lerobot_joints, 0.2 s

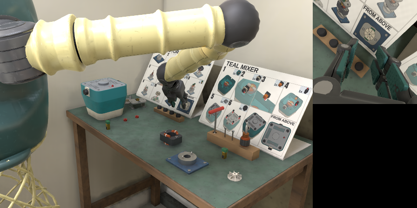R joints 101 37 56 115 36 41 81, 782 -32 890, 60 33 -73, 48 -87 0, 37. Torso joints 681. Camera -146 -1010 1383, 59 73 -35, 78 -63 0
{"j1.pos": 101.3, "j2.pos": 36.5, "j3.pos": 55.6, "j4.pos": 114.6, "j5.pos": 35.6, "j6.pos": 40.5, "j7.pos": 81.4, "grip.pos": 33, "t1.pos": 681.0}

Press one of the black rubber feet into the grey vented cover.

{"j1.pos": 100.7, "j2.pos": 36.5, "j3.pos": 55.5, "j4.pos": 114.3, "j5.pos": 34.8, "j6.pos": 40.5, "j7.pos": 81.6, "grip.pos": 33, "t1.pos": 681.1}
